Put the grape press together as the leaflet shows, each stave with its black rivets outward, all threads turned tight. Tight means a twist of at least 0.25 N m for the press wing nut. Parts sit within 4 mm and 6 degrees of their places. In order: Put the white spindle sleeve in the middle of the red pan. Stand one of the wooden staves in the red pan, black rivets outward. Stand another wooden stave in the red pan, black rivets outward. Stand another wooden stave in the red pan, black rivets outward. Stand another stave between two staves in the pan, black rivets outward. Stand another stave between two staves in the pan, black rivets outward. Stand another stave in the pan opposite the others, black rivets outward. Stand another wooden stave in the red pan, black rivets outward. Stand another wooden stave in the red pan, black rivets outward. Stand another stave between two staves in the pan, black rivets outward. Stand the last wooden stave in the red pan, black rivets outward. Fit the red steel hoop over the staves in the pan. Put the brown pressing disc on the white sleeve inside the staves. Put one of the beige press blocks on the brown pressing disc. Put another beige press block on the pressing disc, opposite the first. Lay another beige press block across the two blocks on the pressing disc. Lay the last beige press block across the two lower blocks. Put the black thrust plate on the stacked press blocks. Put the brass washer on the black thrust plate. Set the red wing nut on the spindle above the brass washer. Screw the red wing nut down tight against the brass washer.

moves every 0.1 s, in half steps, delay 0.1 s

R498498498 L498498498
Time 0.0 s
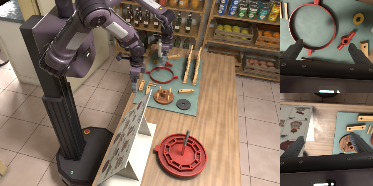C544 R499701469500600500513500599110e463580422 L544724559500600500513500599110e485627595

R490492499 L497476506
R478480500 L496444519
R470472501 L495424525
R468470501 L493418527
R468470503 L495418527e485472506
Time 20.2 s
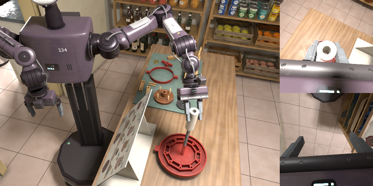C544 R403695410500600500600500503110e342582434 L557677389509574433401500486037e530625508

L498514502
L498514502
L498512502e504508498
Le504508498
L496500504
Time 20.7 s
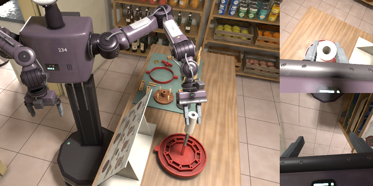C544 R403695410500600500600500503110e342582434 L556682389509574433401500486037e530626508

hold
hold
hold
hold
L498518502
L498540502
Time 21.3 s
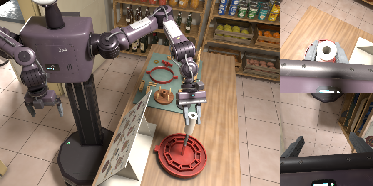C544 R403695410500600500600500503110e342582434 L556682389510574433401500486037e530627508

L498558502
L498566502
L496570502
L496570504
L498568504
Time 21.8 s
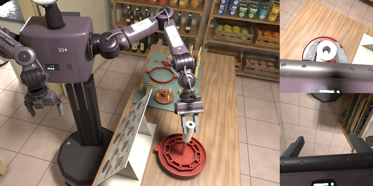C544 R403695410500600500600500503110e342582434 L556699389509574433401500486037e532628506

L498568502e514518478
L498570502e514520480
L498568502
L498560504
L498550504
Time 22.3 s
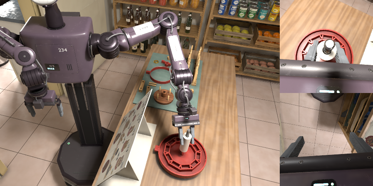C544 R403695410500600500600500503110e342582434 L556719389509574433401500486037e535632501

L496534504
L498520502
L498514502
L496512502
L498506502
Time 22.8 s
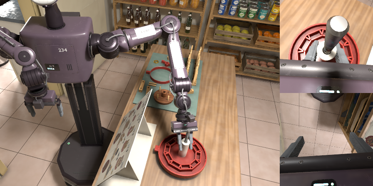C544 R403695410500600500600500503110e342582434 L557729389509574433401500486037e537634497

hold
hold
hold
L498502502500500500515
hold
hold
